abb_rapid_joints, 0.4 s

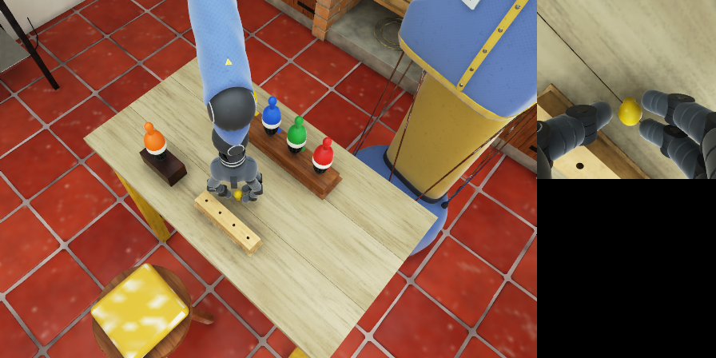R joints 103 27 -122 102 -62 5 18, 751 -118 37, 0 0 -100, -83 56 0, 26, tips 0 -25 176, 15 23 178, -15 24 178. Torso joints 735. Base. Camera 981 293 992, -30 -36 -88, -80 60 2
MoveAbsJ [102.6,26.6,-122.1,102.4,-62.1,5.3,18.1], vmax, fine, tool0;
g_MoveTo 26.0;
Set_thumb [0.0,-25.0,176.4];
Set_index [15.2,23.3,177.8];
Set_middle [-15.2,23.6,178.0];
Set_torso [735.2];
Set_base [0.0,0.0,0.0];

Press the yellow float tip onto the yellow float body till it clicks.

MoveAbsJ [102.6,26.7,-122.0,102.4,-62.1,5.2,18.1], vmax, fine, tool0;
g_MoveTo 16.0;
Set_thumb [0.0,-20.0,176.4];
Set_index [15.2,19.3,177.8];
Set_middle [-15.2,18.6,178.0];
